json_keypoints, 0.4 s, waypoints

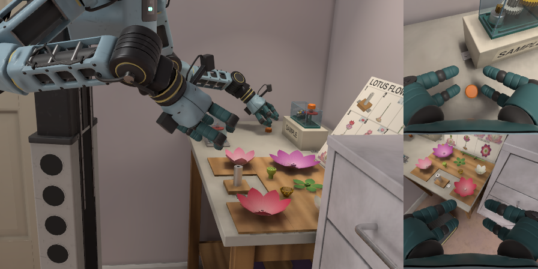R 298 -330 1002, 56 49 -67, 66 -75 0, 41, tips 19 -28 113, 19 28 113, -19 28 113, -19 -29 113. L 510 497 817, 76 -11 -64, -15 -99 0, 34, tips 19 25 110, 19 -25 110, -19 -25 110, -19 25 110. Base. Camera 304 -1040 1218, -5 96 -29, 100 6 4
{"right": {"points": [230.9, -389.2, 1082.5, 277.8, -307.7, 1002.0, 317.9, -353.2, 1002.2], "thumb": [18.6, -28.5, 112.7], "index": [18.6, 28.4, 112.6], "middle": [-18.6, 28.3, 112.5], "ring": [-18.6, -29.0, 113.1]}, "left": {"points": [418.8, 511.0, 894.2, 505.6, 470.5, 817.1, 513.9, 524.0, 817.3], "thumb": [18.6, 25.3, 109.5], "index": [18.6, -25.1, 109.6], "middle": [-18.6, -25.5, 109.8], "ring": [-18.6, 25.3, 109.8]}, "base": [0.0, 0.0, 0.000]}

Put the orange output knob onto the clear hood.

{"right": {"points": [231.0, -389.2, 1082.3, 278.0, -307.8, 1002.0, 318.0, -353.0, 1002.2], "thumb": [18.6, -28.6, 112.8], "index": [18.6, 29.0, 112.6], "middle": [-18.6, 28.3, 112.4], "ring": [-18.6, -29.1, 113.2]}, "left": {"points": [417.0, 509.5, 867.2, 503.8, 468.9, 790.1, 512.1, 522.6, 790.3], "thumb": [18.6, 25.8, 109.6], "index": [18.6, -25.3, 109.7], "middle": [-18.6, -25.7, 109.8], "ring": [-18.6, 25.5, 109.9]}}
